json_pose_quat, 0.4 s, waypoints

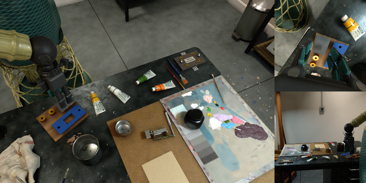R 523 91 770, 3 -7 -100, 92 39 0, 57. Base. Camera 1025 171 1430, -50 25 -83, 43 90 1
{"arm": {"position": [0.523, 0.091, 0.770], "rotation": [0.032, 0.550, 0.834, -0.022], "gripper": 0.057}, "base": [0.000, 0.000, 0.000]}

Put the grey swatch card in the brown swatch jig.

{"arm": {"position": [0.522, 0.091, 0.737]}}
